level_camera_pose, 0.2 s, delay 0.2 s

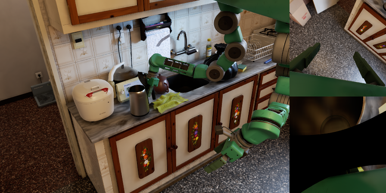R -47 805 1416, -31 93 -20, -53 1 85, 29. L 202 658 660, -52 81 27, 51 3 86, 104. Base. Camera 930, -4 50 87, 100 7 0
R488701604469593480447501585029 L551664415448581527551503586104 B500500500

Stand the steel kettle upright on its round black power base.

R488692604467592479447500585000 L551665415448581528551503586104
